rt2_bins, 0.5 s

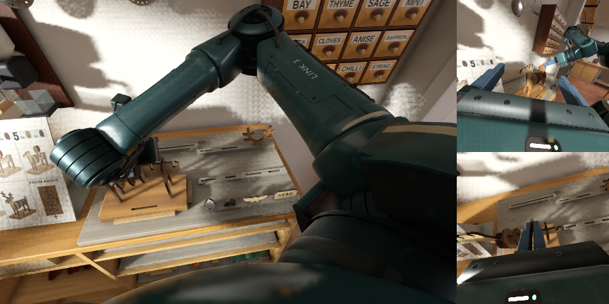R 475 -110 232, 66 -39 -64, -50 -86 0, 5. L 539 213 279, 12 -99 10, -99 -12 0, 110. Base. Head -40 44. Camera 93 -53 541, 56 -46 -69, -64 -77 0

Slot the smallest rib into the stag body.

0 129 129 121 126 129 128 255 128 128 128 128 128 128 0 128 128 128 128 128
